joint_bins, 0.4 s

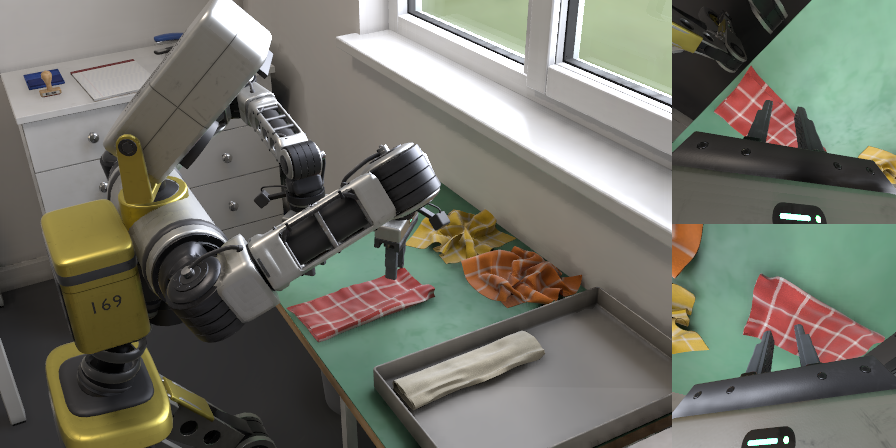R joints 115 9 -123 88 -58 62 111, 448 -6 66, -2 7 -100, -74 -67 -3, 30. L joints 100 34 -99 127 93 -79 39, 322 73 70, 2 -7 -100, 79 61 -3, 32. Torso joints 298. Base. Camera -143 -1078 875, 35 79 -50, 90 -43 -5

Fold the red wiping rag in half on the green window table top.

142 145 117 162 128 111 178 86 123 132 130 116 128 130 73 90 128 128 128 128
